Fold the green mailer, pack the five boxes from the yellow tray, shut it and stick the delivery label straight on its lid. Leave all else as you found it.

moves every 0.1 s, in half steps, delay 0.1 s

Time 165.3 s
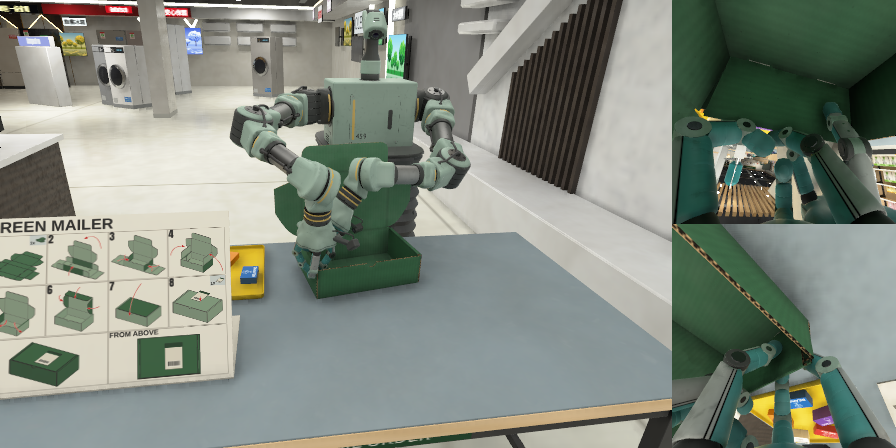C522 R493623475496598519417507445011t500489648i499511645m483507643e452546517 L488615488441578478575543451018t500487637i516490608m484490608e582575539

Rt499528482m504490496 Lt500533517
Rt499528482 Lt500535517
Rt499528482 Lt500534516
Rt499527482 L497542512t500535516
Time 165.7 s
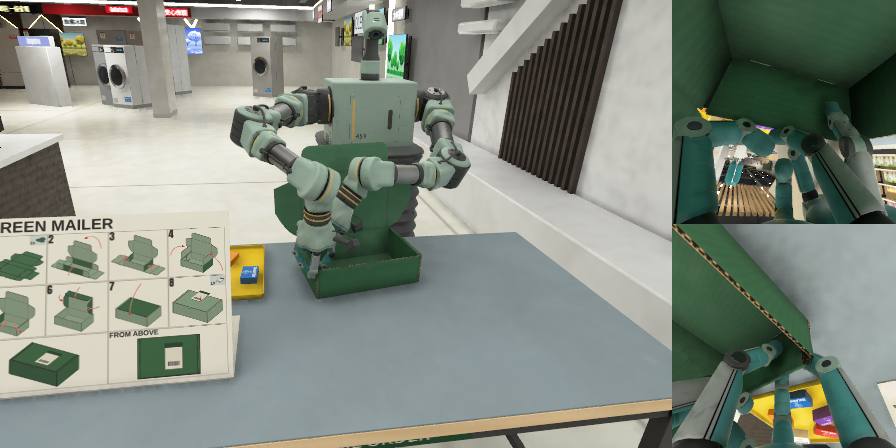C522 R493623475496598519417507445010t500490648i499511645m483507643e452546517 L488615488441577478575544451016t500489640i516490608m484490608e582574539

Rt499527482 L497546510t500537516
Rt499527482 L497548510t500539516
Rt499526483m504491496 L499550510t500540516
Rt498526483 Lt500541516
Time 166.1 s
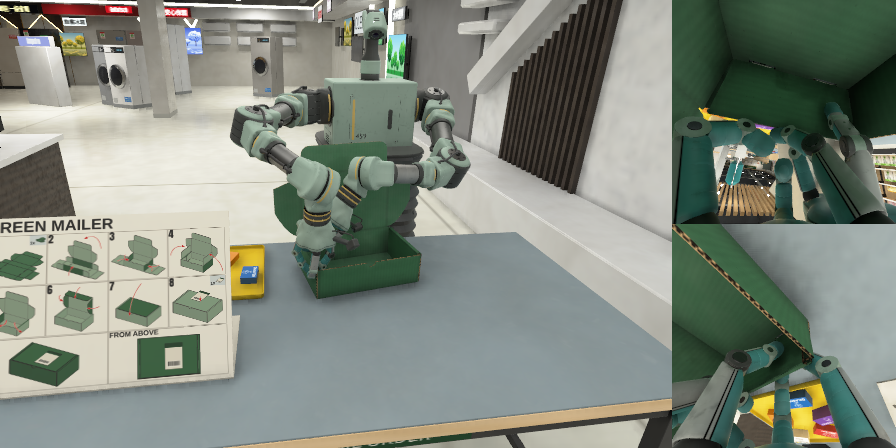C522 R493623475495598519417507444009t500491647i499510645m483507643e453546517 L488615488441577478575543450016t500490640i516490608m484490608e582575539

Rt498526483 L499552510506498497500
Rt498526483
Rt498526483
Rt498526483
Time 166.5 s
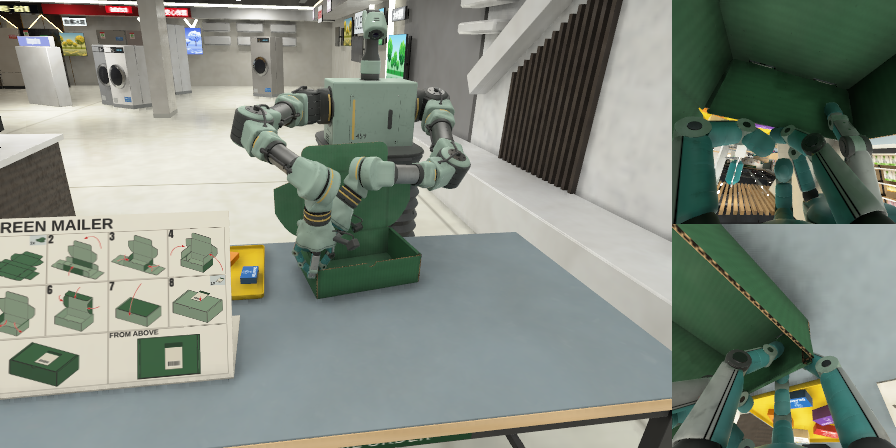C522 R493623475495598519417507444009t500491647i499510645m483507643e453546517 L488615488440577478575544451016t500490640i516490608m484490608e582575539

Rt498526483
Rt498526483 L497550510t500542517
Rt498526482m505490495
Rt498526482
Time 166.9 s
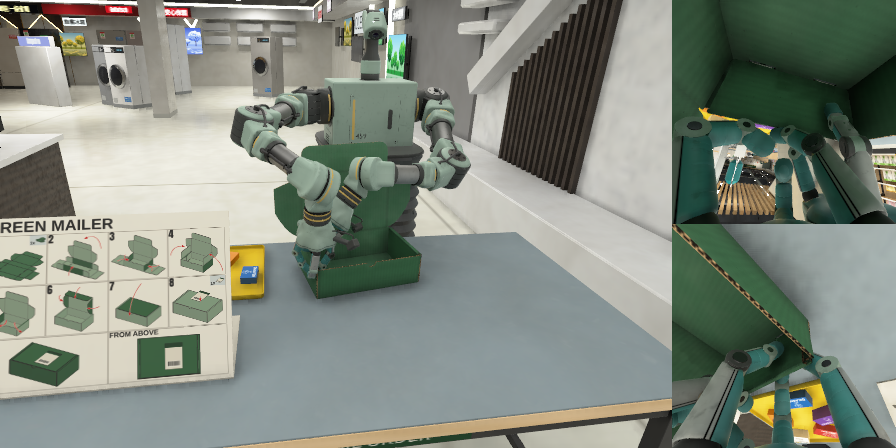C522 R493623475495598519417507444009t500491647i499511645m483507643e453546517 L488615488440577478575544451016t500490641i516490608m484490608e582575539

Rt498526482 Lt500543515
Rt498526483 Lt500543515
Rt498526483
Rt498526483
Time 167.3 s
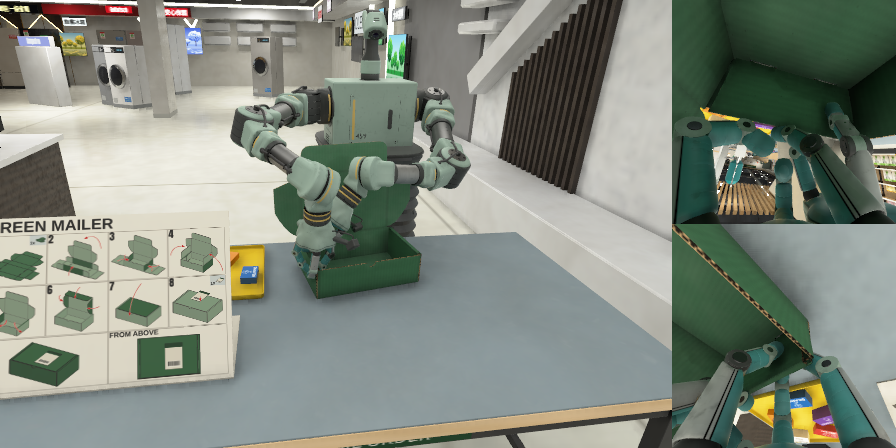C522 R493623475495598519417507444009t500491648i499511645m483507642e453546517 L488615489440577478575544451015t500491643i516490608m484490608e582575539

Rt498526482
Rt498526482
R506492499t498526482
R506494499t498526483
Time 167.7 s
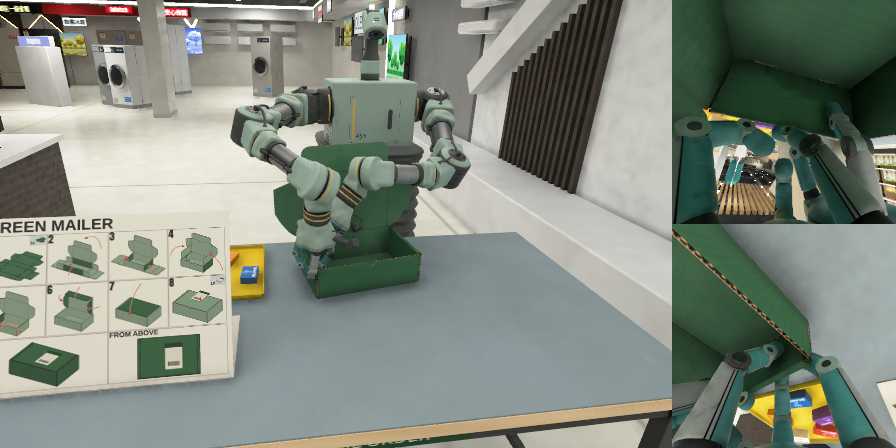C522 R493623475495598519417507445009t500491648i499511645m483507642e453546517 L488615489440577478575544451015t500492644i516490608m484490608e582575539

Rt498526483 Lt500541514
R506496499t498526483
R504498500t498526483 Lt500541513
R504500500t498526483i501476493 Lt500541513
Rt498526483
